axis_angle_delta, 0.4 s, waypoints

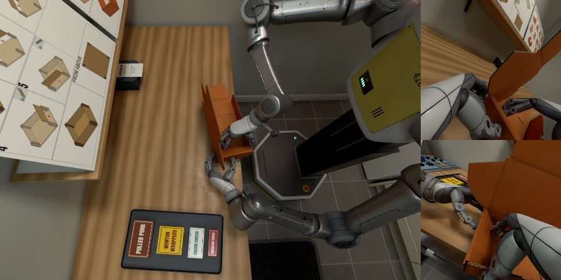R 505 59 57, -9 25 -96, 100 1 -10, 100, tips 9 -7 134, 24 108 136, 6 110 135, -12 106 132. L 573 112 68, -28 -90 -32, -96 26 12, 60, tips 13 -14 134, 25 -90 135, 7 -89 135, -12 -95 131. Base. Camera 654 307 814, -4 -34 -94, -100 5 3

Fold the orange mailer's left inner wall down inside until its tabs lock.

right position: -0.2 0.8 -0.3; rotation: -0.30 0.75 0.58 0.1; gripper: 9.8; thumb: 0.0 0.2 0.1; index: 0.1 0.2 0.0; middle: 0.0 0.0 0.0; ring: 0.0 0.0 0.0
left position: 0.0 0.0 0.0; rotation: -0.39 0.91 0.15 0.1; gripper: 5.8; thumb: 0.0 0.0 0.0; index: 0.0 0.1 0.0; middle: 0.0 0.1 0.0; ring: 0.0 0.0 0.0
base: 0.0 0.0 0.0
